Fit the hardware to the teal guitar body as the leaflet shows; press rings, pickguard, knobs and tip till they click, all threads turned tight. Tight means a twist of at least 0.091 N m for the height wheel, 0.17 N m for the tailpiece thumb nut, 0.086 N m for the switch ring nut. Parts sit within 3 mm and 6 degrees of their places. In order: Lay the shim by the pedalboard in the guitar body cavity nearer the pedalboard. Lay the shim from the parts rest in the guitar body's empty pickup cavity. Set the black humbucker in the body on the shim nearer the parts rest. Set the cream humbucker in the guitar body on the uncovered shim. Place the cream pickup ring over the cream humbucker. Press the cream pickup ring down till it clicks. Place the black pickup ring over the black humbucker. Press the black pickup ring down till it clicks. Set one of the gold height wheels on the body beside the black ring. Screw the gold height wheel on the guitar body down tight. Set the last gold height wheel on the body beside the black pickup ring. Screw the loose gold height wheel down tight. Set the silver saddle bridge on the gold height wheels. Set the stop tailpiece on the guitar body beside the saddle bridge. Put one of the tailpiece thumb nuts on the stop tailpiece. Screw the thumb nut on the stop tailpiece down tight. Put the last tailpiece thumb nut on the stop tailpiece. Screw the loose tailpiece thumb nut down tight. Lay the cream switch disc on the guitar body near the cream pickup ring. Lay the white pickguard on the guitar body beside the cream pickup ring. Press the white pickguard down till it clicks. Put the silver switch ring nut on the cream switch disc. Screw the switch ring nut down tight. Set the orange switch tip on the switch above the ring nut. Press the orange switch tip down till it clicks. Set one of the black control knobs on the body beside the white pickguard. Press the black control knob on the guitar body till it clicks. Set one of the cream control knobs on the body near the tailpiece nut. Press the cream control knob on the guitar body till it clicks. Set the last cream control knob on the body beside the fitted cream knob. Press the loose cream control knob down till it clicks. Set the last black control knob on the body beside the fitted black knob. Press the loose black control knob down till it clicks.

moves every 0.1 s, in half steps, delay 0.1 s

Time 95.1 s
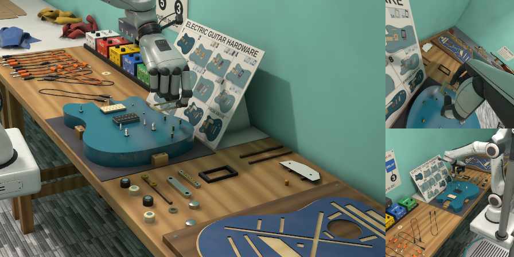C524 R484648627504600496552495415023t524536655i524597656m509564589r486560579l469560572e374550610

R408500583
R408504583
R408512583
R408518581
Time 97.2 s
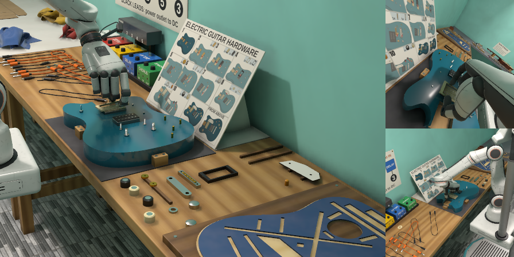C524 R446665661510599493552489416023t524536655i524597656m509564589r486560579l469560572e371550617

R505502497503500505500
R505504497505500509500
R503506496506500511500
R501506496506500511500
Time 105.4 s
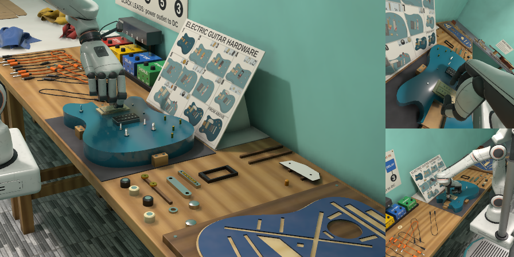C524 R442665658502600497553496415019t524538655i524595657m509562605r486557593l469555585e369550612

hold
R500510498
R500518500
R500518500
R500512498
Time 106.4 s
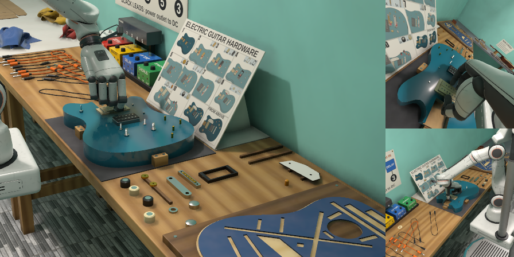C524 R443667659502600497553496415019t523538654i524595656m509562605r486557593l469555585e370550614

R498514498t501498500i500501500
R498518500
R498522500
R498524500
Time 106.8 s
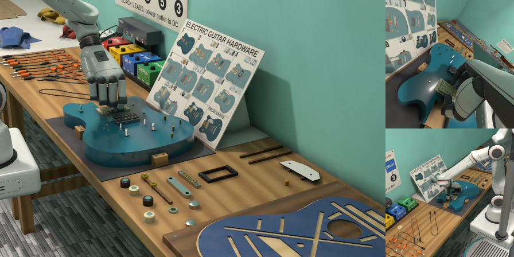C524 R443668659503600497553496415019t523538652i524596654m509562605r486557593l469555585e370550614

R498528500t501495503i499502502
R498530500t501495504i499503503
R498532502t501494505i499503504
R498534502t502493506i499503505
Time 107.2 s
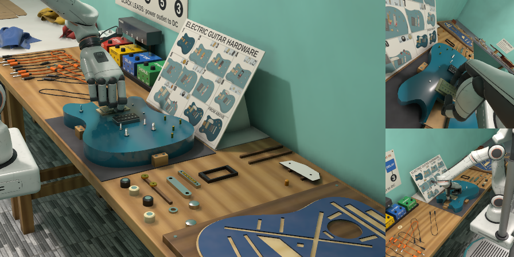C524 R443669659503600497553496415019t523539651i524597653m509562605r486557593l469555585e371550615

R498538500t502492506
Rt502491507i499503506
Rt502490507
Rt503489508i499503507
Rt503488508
R498536502t503488508i499504507
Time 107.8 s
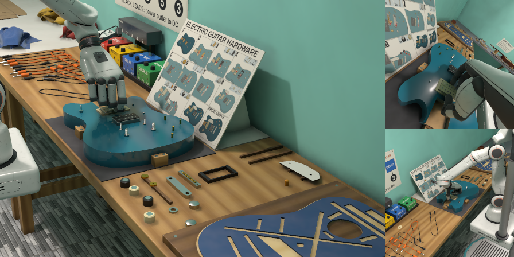C524 R443668659504600498553496415019t523539652i524597654m509562605r486557593l469555585e370550615

R498528502t503487508i498505507
R498514502t503486508
R498498502i498506506
R498484500t502486506i498508505
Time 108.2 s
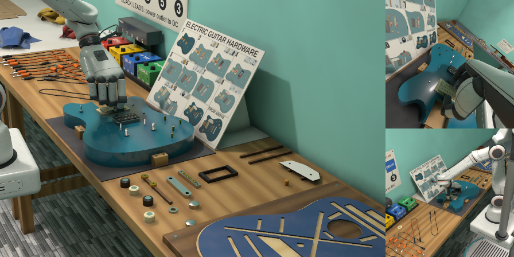C524 R442667659503600497553496415030t526528660i523597659m509562605r486557593l469555585e370550614

R508476489t498501497i498510503
R522474478t497506495i500502497
R547478455t498506495i501497495
R568484437t499503497
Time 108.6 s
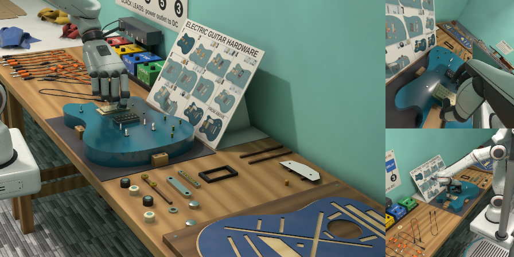C524 R447662654502600497553496415031t523530656i523603659m509562605r486557593l469555585e369550611

R585488422
R590492418i500499499
R590494416t501500500
R590496414
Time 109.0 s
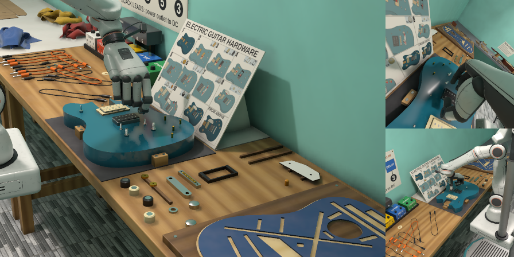C524 R466661638500600498553498415029t523531655i523601656m509562605r486557593l469555585e370550610

R591498412
R588500414499502496500t500501500
R588502414
R587504412
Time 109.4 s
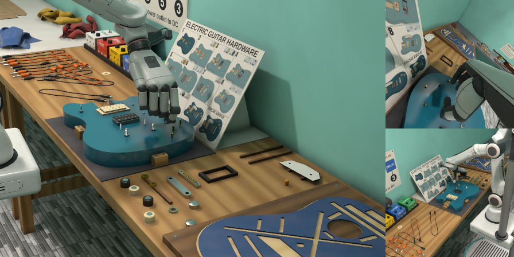C524 R485661620500600498553498415028t524532655i523601656m509562605r486557593l469555585e378551611

R585506411
R583508409
R579512408
R575518408
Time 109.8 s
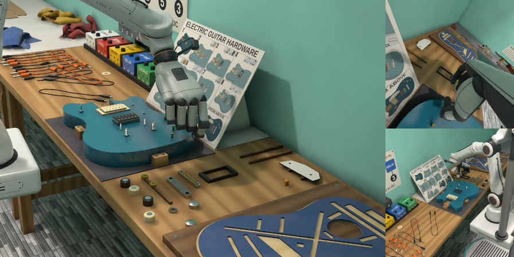C524 R503663600500600498553498415028t524532655i523601656m509562605r486557593l469555585e390553610

R566526412
R555534420496502497500
R537542442
R521546463
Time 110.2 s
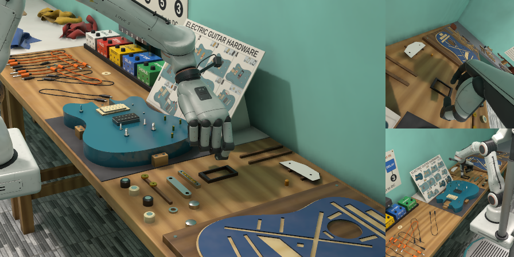C524 R515670584500600498552498415028t524532655i523601656m509562605r486557593l469555585e403558607

R509536483
R501524494
R498510500
hold
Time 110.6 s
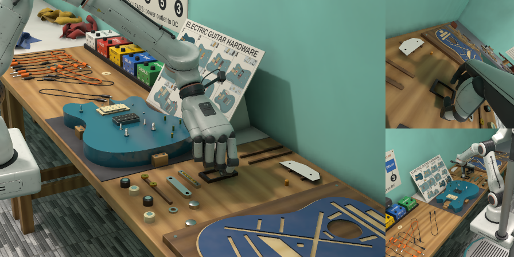C524 R517676581501600497552497415028t524532655i523601656m509562605r486557593l469555585e406560606

R500498502500500498500
hold
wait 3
R496498501
hold
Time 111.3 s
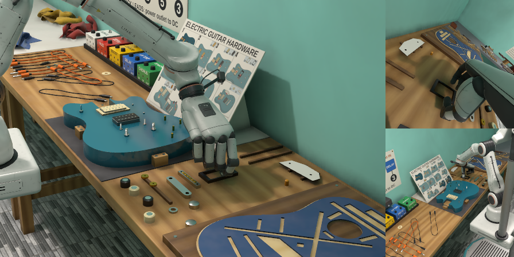C524 R517676582502600497552497415028t524532655i523601656m509562605r486557593l469555585e406560606

hold
hold
R500502502
R502504502
R501508504
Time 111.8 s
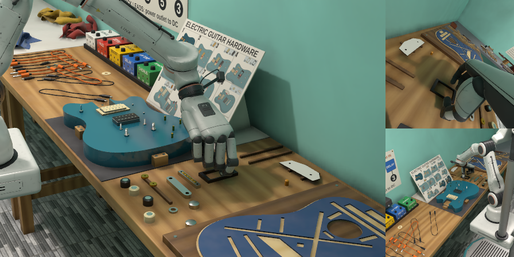C524 R517676582502600497552497415028t524532655i523601656m509562605r486557593l469555585e406560606

R501508504500498500500
R504510503
R504508503
R504508503
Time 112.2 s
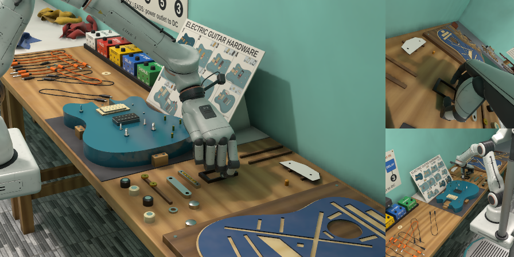C524 R518679583502600497552497415028t524532655i523601656m509562605r486557593l469555585e408561607

R502508502
R500510500
R498510500
R498510500
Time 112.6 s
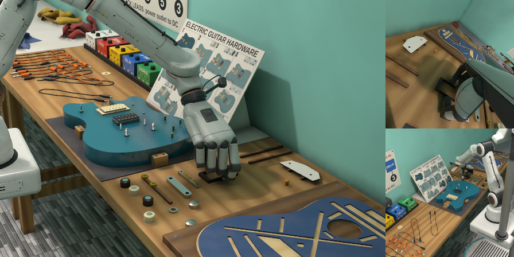C524 R518681583502600497553497415028t523532654i523601656m509562605r486557593l469555585e409562607

R498498500
hold
Rt500499501
R498498500
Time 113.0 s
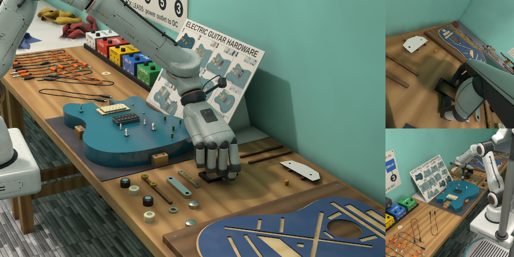C524 R518681583502600497553497415028t523532655i523601656m509562605r486557593l469555585e409562607

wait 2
R498494500
R498490498
R498490498498500500500
hold
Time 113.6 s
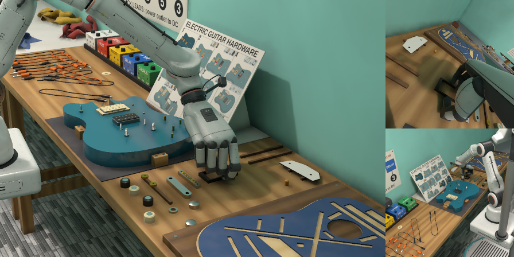C524 R518680583502600497552497415028t523532655i523601656m509562605r486557593l469555585e408561607

hold
hold
Rt501508499i501495500
hold
Ri501495500
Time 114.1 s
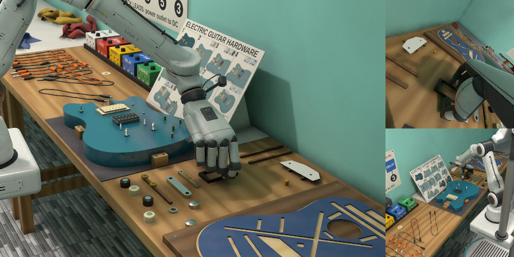C524 R518679583502600496553496415023t524536655i524598656m509562605r486557593l469555585e408561607

Rt500499500i500499500
Rt499502499i500496498m500500498r500500499l501501498
Rt500505498i501494497m500499495r500500496l501501496
Rt500507498i501494498
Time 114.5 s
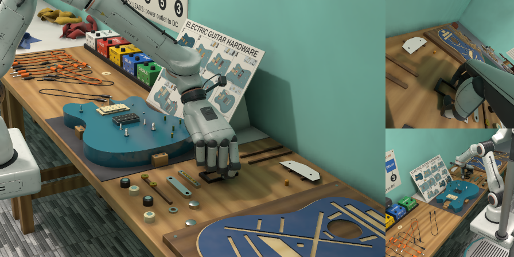C524 R518679583502600496552496415022t524536655i524597656m509562604r486558593l470556584e408561607

Ri501493498m500500495r500500496l501501496
Rm500500495r500500496l501501496
Rm500500496r500501496
Rm500500496r500501496l500501497
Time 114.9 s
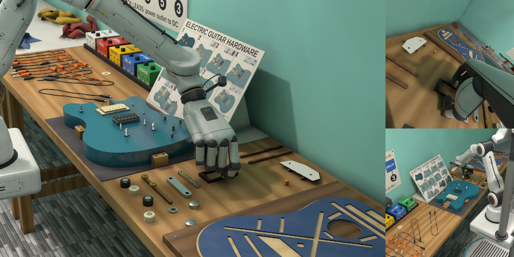C524 R518679583502600497552496415022t524536655i524597656m509561597r486558587l470557578e408561607

R498494500m500500496r500501496l500501497
R498490500m500500496r500501496l500501497
R498484500m500501496r500501496l500501497
R498480500
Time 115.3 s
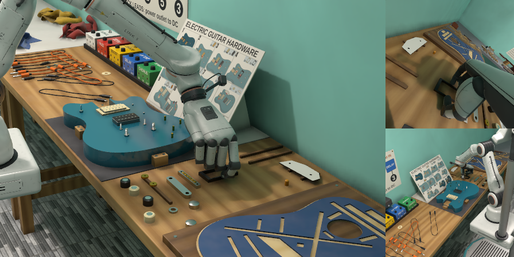C524 R518678583502600497552496415022t524536655i524597656m509561592r486559582l469558574e408561607

R498472502m500502498r499502498l500501498
R495462503
R483448517
R464430544
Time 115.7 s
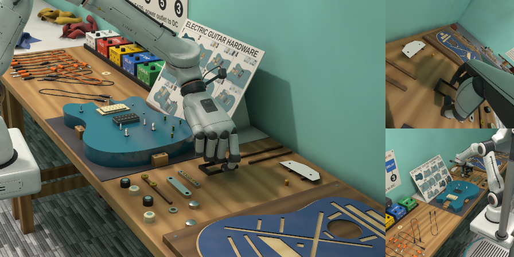C524 R518672583502600496552496415023t524536655i524597656m509563589r485560580l469559572e403558607

R445434571
R431450591
R421472600
R419482603502502502500
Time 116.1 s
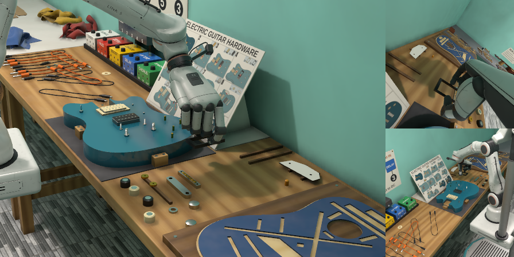C524 R506659599503600496552495415023t524536655i524597656m509563589r485561580l469559572e388553610

R415490601
R411494600
R406498595
R401502588
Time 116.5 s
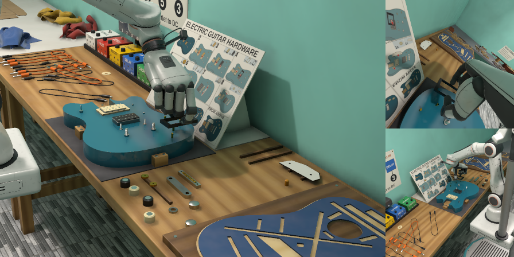C524 R487657621504600496552494414023t524536655i524597656m509563589r485561580l469559572e377551611

R397506577
R393508566
R400512547
R418516526
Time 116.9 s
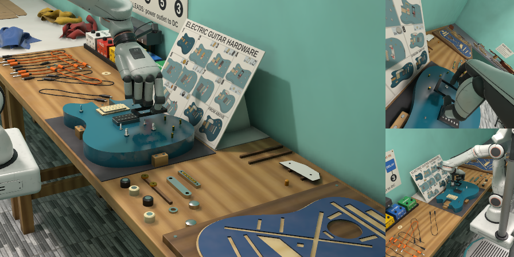C524 R465658636504600496552494415023t524536655i524597656m509563589r485561580l469559572e368549608

R439518512
R463518502
R484514499
R494506499
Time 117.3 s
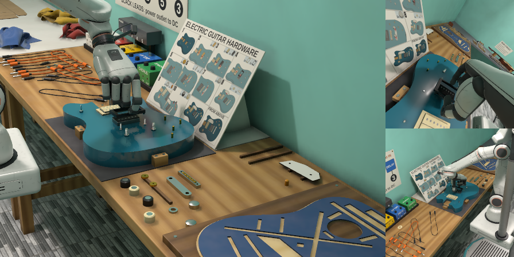C524 R454662639503600496552495414023t524536655i524597656m509563589r485561580l469559572e365549606

hold
hold
hold
hold
R500500498
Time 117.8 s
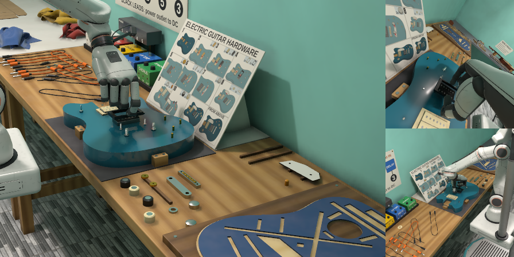C524 R454662639502600497552496415023t524536655i524597656m509563589r485561580l469559572e365549606

R502500498
hold
hold
hold
R494502499498500487500
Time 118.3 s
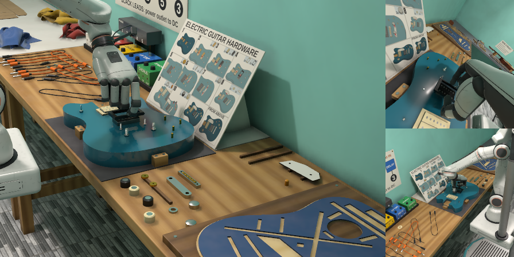C524 R454662639502600497552496414023t524536655i524597656m509563589r485561580l469559572e365549606

R490504500496498477500
R492504501497498483500
R498506500
R502506498
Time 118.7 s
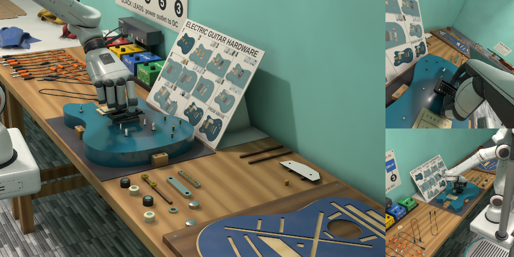C524 R454663639513599495552489415023t524536655i524597656m509563589r485561580l469559572e364549605

R505504497502500502500
R507502497505500509500
R505504497506500513500
R502506498506500511500
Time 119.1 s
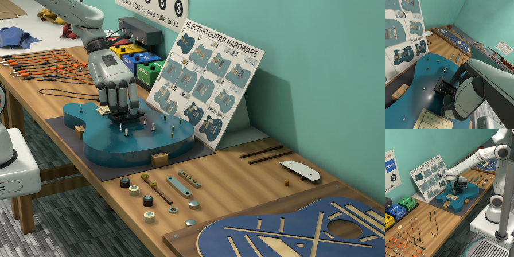C524 R454665639507600497552494415023t524536655i524597656m509563589r485561580l469559572e364549605

R500504498505500507500
hold
hold
R500504500t501510497i501491497l501500501
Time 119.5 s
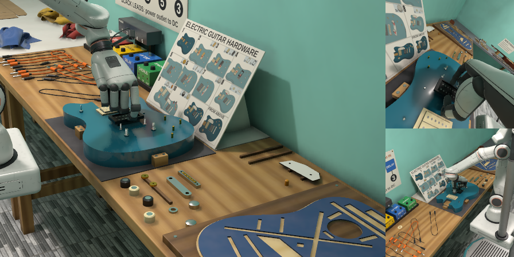C524 R454665639504600499552497415023t524536655i524597656m509563589r485561580l469559572e364549606

R500508498t502518494i503483494m500500502r500500502l501499502
R500508498t503526490i505476489r500500501
R498506498t502520493i503481492m500500501l501500500
R500504500t500507498i500493498m500500499r500500499l500501499
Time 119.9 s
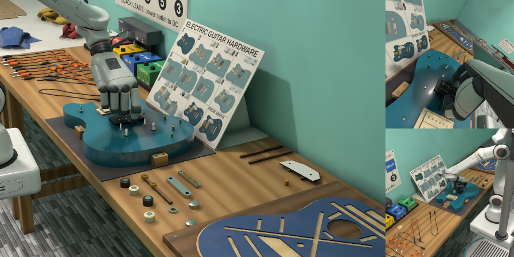C524 R454667639504600499552497415022t524536655i525597657m509563591r486560581l469559574e365549606

Rt500499500i499500500
Rt500498500i500502500m500500499
Rt500497500i500503500
Rt499497500
Rm500499506r500499502l500499502
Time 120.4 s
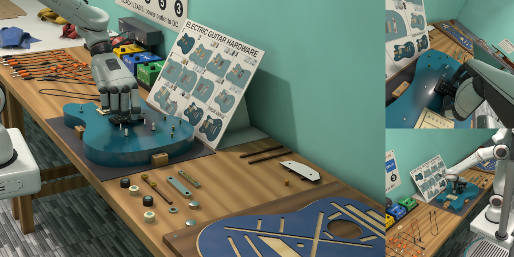C524 R454667639504600499552497415026t524534655i524600657m509563590r486560580l468560573e365549606

Rm500498510r500495505l502496505
Ri500500499m500498510r500498509l502496506
Rm500500508r500500506l501498507
Rm500501505r500500504
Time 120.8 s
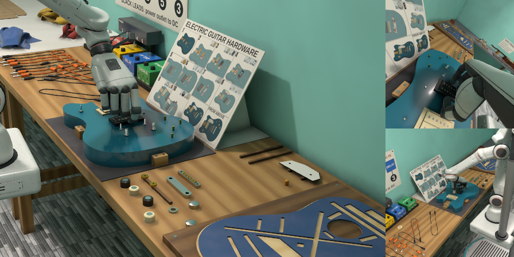C524 R454667639504600499552497415027t523532655i524600656m509561601r486557588l470555579e365549606

R498492500497500504500t500500499m500501503r500500503l500501504
R498488502497500506500t501505499i500498500m500500502r500500505l501500503
R500492500497500504500t501506499i500495500
R500498498r500500502
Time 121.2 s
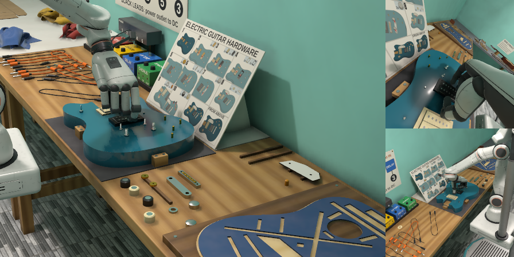C524 R454666639502600498552497415024t524535654i524599656m509562605r486557593l470556584e366549607

Ri500498499
Rt500509498i501493497m500500496r500500496l500501497
Rt500498500i500499500m499500500r500500499l500500501
Rt500503499i501494499m500500498r500500498l500500499
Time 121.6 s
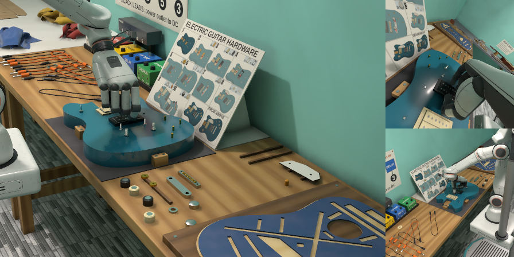C524 R454666639502600497552497415013t524542653i525592654m509562603r486557592l470556583e366549607

Rt500496502i500503502m500500502r500500502l500500502
Rt500498501
hold
Ri499501500
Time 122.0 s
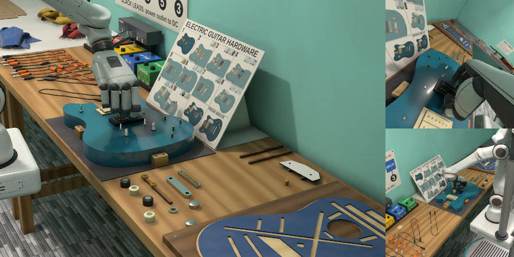C524 R454666639502600497552497415018t524539654i525595656m509561605r486557593l469556585e366549607

hold
hold
R500504500
R500510500
R500512500
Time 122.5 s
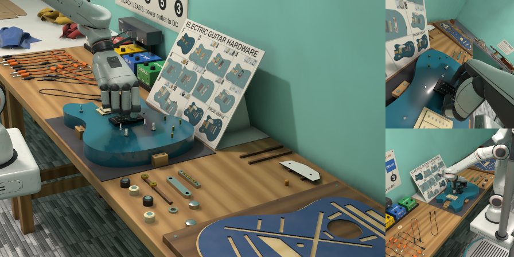C524 R454667639502600497552497415019t524538654i524595656m509562605r486557594l469556585e367549607

R498512498t500498501i500502501
R498516500
R498520500
R498524500
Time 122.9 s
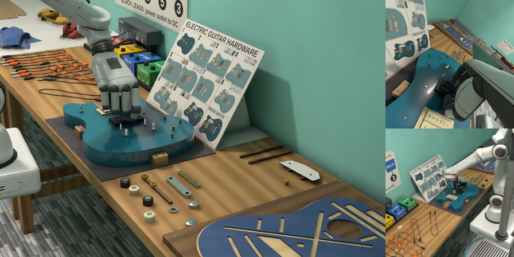C524 R454667639503600497552496415019t523538653i524596655m509562605r486557594l469556585e367549608

R498528500t500495503i499503503
R498530500500500502500t501495503i499504503
R498532500t501494504i499504504
R498532500t501493505
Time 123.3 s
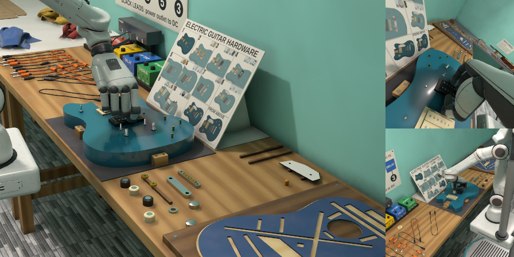C524 R454668639503600498552496414019t523539652i524596654m509562605r486557594l469556585e367549608

R498534500i499504506
Rt502492506i499505506
Rt502491507
Rt502490507i498506507
Rt502489507
R498534500t502489508
R498524500t503488507i498507507
R498512500t503488507i498508507
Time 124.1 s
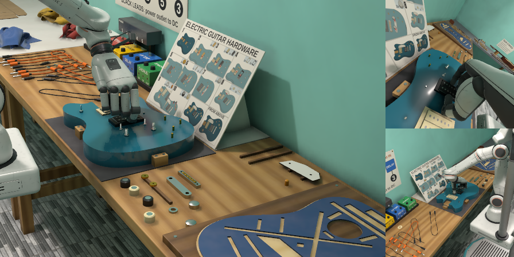C524 R454667639504600498552496415019t523539653i524596655m509562605r486557594l469556585e367549608

R498496500
R498482498t500504500i499503503
R503474484500506502500t499514496i499504500
R510470465500512500500t499513496i500502500
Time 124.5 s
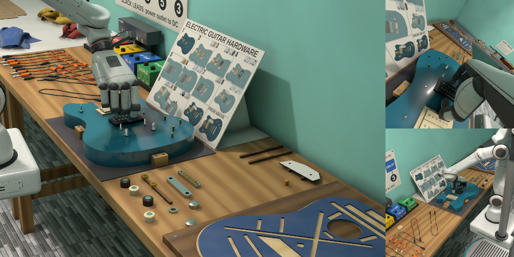C524 R454665639502600497552496414028t525532658i523601660m509562605r486557594l469556585e365549606

R522476431500522500500t500508497
R532482398498528500500t500503499
R540490379498534500500
R541496373496536499500t500499500
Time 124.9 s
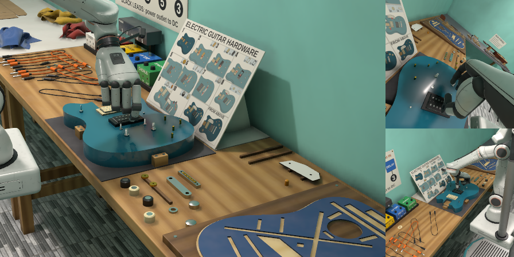C524 R459660622501600497536497407018t525542655i523603660m509562605r486557594l469556585e364549605

R541500369494538499500t500499500
R539504371494538497500
R539508373494538499500
R541514373494538499500
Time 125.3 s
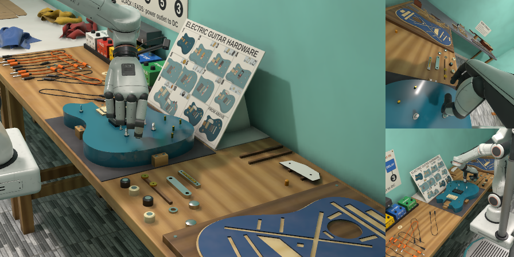C524 R468660595500600496509496400019t525542655i523603660m509562605r486557594l469556585e373550607

R539526381494536499500t499498499i500498499
R533538392494532499500t500506497i501489497m500500497r500500497l501500497
R524550421492524499500t500501500i501496496m500500501r500500501l501500500
R515558450494518499500i501494497r500500501
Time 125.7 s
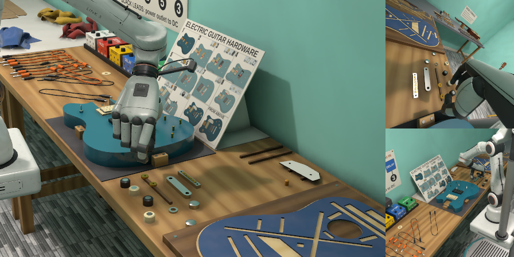C524 R476666570498600495483495402014t524544653i523597658m509562603r486557592l470556583e390553605

R508548479496512497500i501493499
R503532492496506497500i501495500
R500512500t500501500i501495500
Rt500501500i500499500
